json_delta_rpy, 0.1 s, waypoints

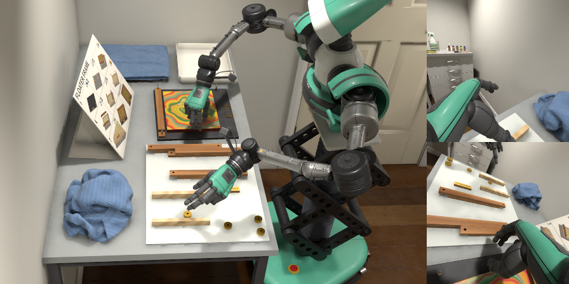R 472 -90 78, -8 6 -100, 56 83 1, 34, tips 15 22 124, 24 71 125, 6 72 126, -10 41 66, -21 39 59. L 550 354 152, 74 -1 -67, -28 -91 -30, 96, tips 15 12 123, 24 -106 124, 6 -106 126, -10 -40 67, -21 -39 59. Base. Camera 721 1500 1300, -14 -76 -63, -99 13 7

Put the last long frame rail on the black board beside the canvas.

{"right": {"position": {"x": -59.0, "y": 69.4, "z": -3.1}, "rotation": {"roll": 0.3, "pitch": 0.7, "yaw": 24.6}, "grip": 0.35, "thumb": {"thumb_x": 0.1, "thumb_y": -0.1, "thumb_z": 0.0}, "index": {"index_x": -0.1, "index_y": -0.3, "index_z": 0.0}, "middle": {"middle_x": 0.0, "middle_y": 0.1, "middle_z": 0.0}, "ring": {"ring_x": 0.0, "ring_y": 0.0, "ring_z": -0.5}, "little": {"little_x": 0.2, "little_y": 0.1, "little_z": -0.5}}, "left": {"position": {"x": -0.2, "y": -0.3, "z": -0.6}, "rotation": {"roll": -0.3, "pitch": 0.1, "yaw": -0.1}, "thumb": {"thumb_x": -0.1, "thumb_y": -0.2, "thumb_z": 0.1}, "index": {"index_x": 0.5, "index_y": 0.1, "index_z": 0.0}, "middle": {"middle_x": 0.0, "middle_y": -0.2, "middle_z": 0.0}, "ring": {"ring_x": -0.2, "ring_y": -0.4, "ring_z": -0.2}, "little": {"little_x": 0.0, "little_y": 0.2, "little_z": 0.5}}, "base": {"forward": 0.1, "left": -0.3, "turn_left": 0.0}}
